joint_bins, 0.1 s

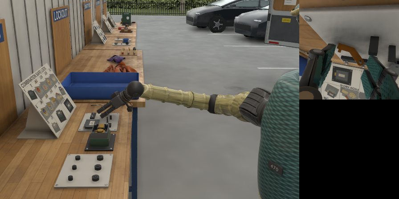R joints -48 61 -118 113 40 68 -135, 498 -897 43, 53 -57 -62, 73 69 -1, 60. Torso joints 545. Base. Camera 961 608 660, -41 -85 -33, -90 43 2

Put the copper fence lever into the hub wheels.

128 128 128 128 128 127 128 125 128 128 128 128
